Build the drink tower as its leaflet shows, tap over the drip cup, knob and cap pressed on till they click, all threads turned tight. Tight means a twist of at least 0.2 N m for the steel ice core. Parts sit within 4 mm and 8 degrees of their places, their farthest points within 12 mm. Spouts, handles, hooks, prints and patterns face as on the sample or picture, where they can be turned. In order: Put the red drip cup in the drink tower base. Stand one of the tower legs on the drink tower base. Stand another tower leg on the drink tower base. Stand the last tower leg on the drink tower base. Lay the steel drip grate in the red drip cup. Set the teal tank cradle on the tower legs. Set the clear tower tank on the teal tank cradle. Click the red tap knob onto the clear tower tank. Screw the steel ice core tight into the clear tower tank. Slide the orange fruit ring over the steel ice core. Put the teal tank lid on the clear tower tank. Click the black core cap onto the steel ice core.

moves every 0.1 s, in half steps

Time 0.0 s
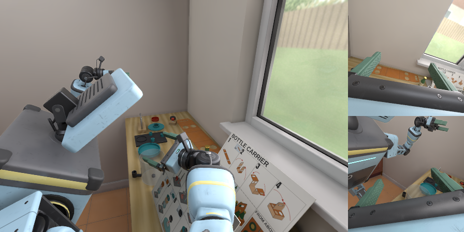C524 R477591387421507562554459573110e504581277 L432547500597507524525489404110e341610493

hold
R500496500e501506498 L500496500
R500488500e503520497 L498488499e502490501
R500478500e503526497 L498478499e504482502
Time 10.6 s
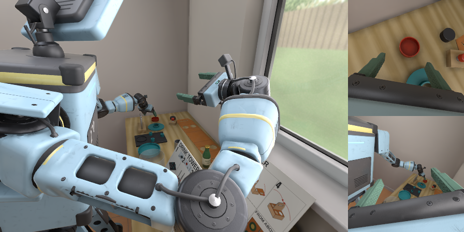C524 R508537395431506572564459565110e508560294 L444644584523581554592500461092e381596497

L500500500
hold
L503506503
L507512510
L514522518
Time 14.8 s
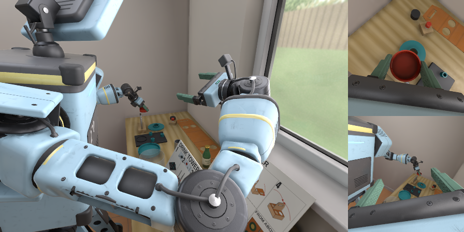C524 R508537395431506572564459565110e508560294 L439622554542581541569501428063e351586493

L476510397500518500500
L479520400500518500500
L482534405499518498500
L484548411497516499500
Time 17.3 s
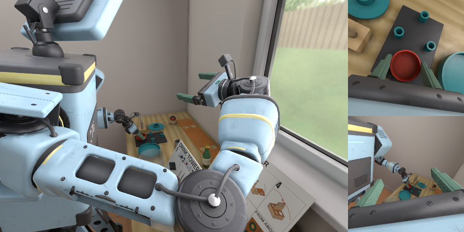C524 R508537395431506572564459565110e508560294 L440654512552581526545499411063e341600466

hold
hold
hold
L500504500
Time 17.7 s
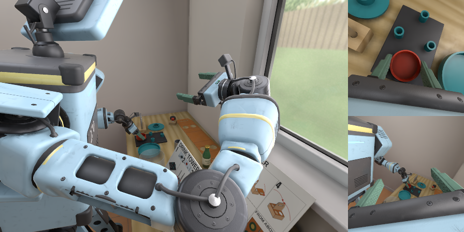C524 R508537395431506572564459565110e508560294 L439654512552581527546500411063e341601466

L500508500
L500512500
L500512500
L500512500
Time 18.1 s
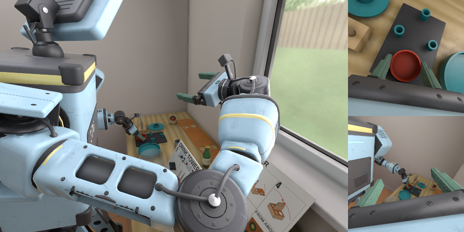C524 R508537395431506572564459565110e508560294 L440655512552581527546501411063e341601465

L499516498500500500500
L500500500
hold
hold
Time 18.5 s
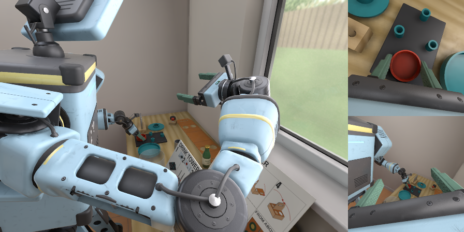C524 R508537395431506572564459565110e508560294 L440655512552581527546500411063e341601465

hold
hold
hold
L500502500
L499506498
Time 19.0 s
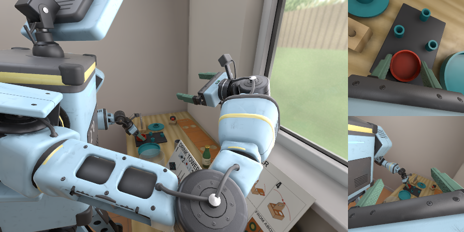C524 R508537395431506572564459565110e508560294 L440655512552581527546501411063e341601465

L499512498
L499516498
L499522498
L501502502498500501500
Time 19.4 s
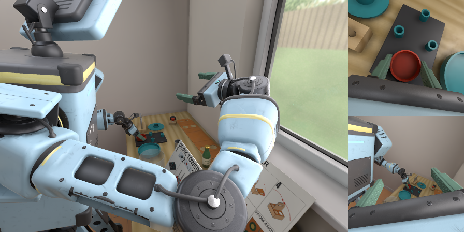C524 R508537395431506572564459565110e508560294 L440655512553580528546501411063e341602465

L500502500
hold
hold
hold
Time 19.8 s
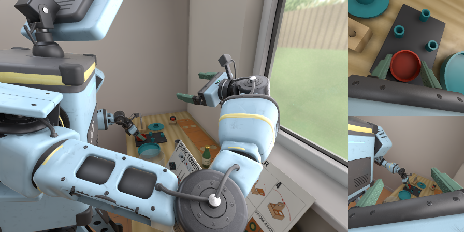C524 R508537395431506572564459565110e508560294 L440655512553580528546501411063e341602465

hold
L499502498498500501500
hold
L499504498498500501500
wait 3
L497504499
L498504501
hold
L501506502
L501504502
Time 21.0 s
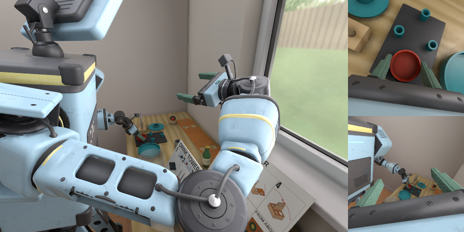C524 R508537395431506572564459565110e508560294 L440655512552581527546501411063e341602465

hold
L503504501
L502504499
L501504497
L500504496
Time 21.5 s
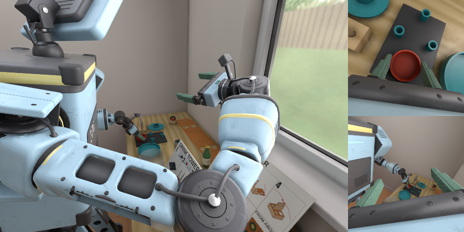C524 R508537395431506572564459565110e508560294 L440655512552581528546501411063e342602465

L498504495
hold
L497504497
L496504500
hold
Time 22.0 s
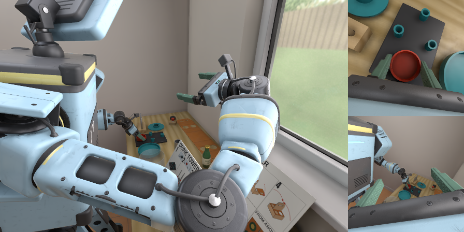C524 R508537395431506572564459565110e508560294 L440656511553580527546500411063e341602465

L498504501
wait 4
L497504503
L496504506
L497504508
L498504510
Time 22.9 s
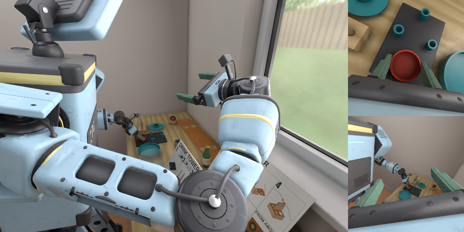C524 R508537395431506572564459565110e508560294 L439656512553581527545500411063e341601465

L499504512501498502500
hold
L501504506
L501504502
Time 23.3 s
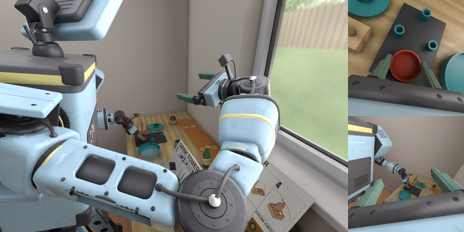C524 R508537395431506572564459565110e508560294 L439656512552581527546500411063e341601465

L500502500
hold
L499504498500500500500
hold
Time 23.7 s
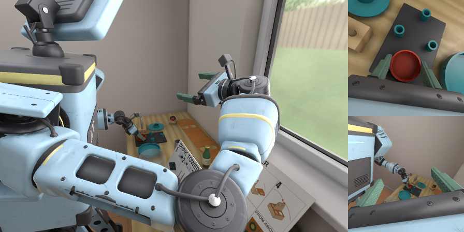C524 R508537395431506572564459565110e508560294 L439656512552581527546500411063e341602465

hold
L500504500
L502504499
L504504498
hold
L506504499
L507502497
hold
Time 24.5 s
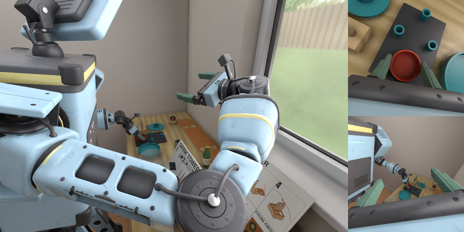C524 R508537395431507572564459565110e508560294 L440656512552581527546500411063e342602465

L506502495
hold
L503500497
L501498497
L499496498
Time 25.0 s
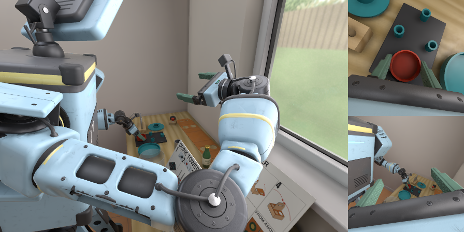C524 R508537395431507572564459565110e508560294 L440655512552581527546500411063e342602465

L500498500
L498502501500498500500
L498506501
hold
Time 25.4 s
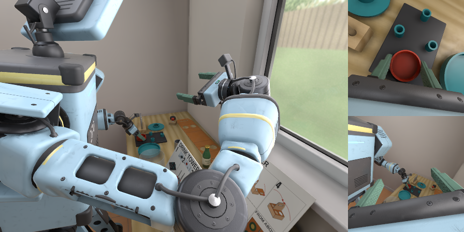C524 R508537395431506572564459565110e508560294 L440656512552581528547500412063e342602464

L500506500
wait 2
L498504501
hold
L499504498
hold
L498504496
L496504495
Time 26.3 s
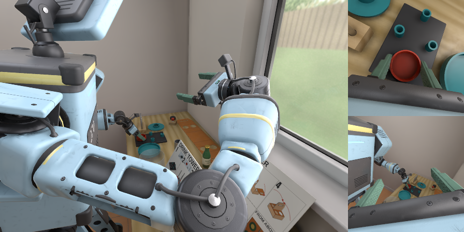C524 R508537395431506572564459565110e508560294 L440656512552581528547500412063e342602464

L497504493
L496506491
L493506490
hold
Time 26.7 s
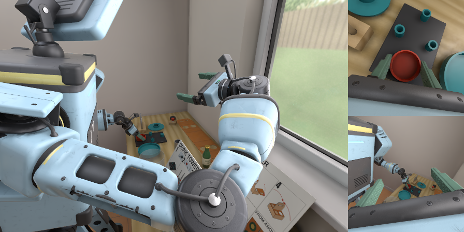C524 R508537395431507572564459565110e508560294 L439655512552580528547500412063e341602463

hold
L497506497496500502500
L497504497
L496502500498498501500
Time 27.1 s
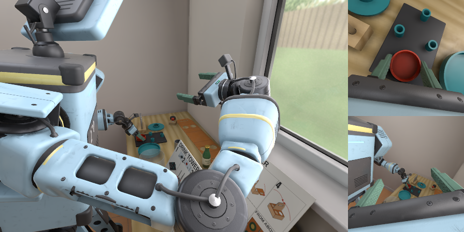C524 R508537395431506572564459565110e508560294 L439656511552580528547500412063e341602464

L498500501
L498498501
L499500503
L501502502500502500500
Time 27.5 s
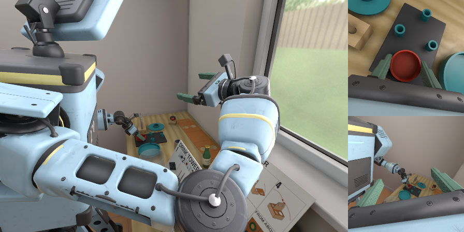C524 R508537395431506572564459565110e508560294 L439655511552581527548499412063e341602464

L501504502
L501506502
hold
L499504503
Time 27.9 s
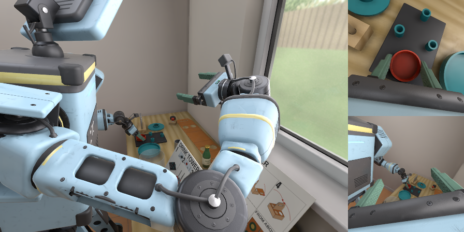C524 R508537395431506572564459565110e508560294 L439656511552581528547500412063e341602464

L497504503498500501500
L495504504
hold
L494506507
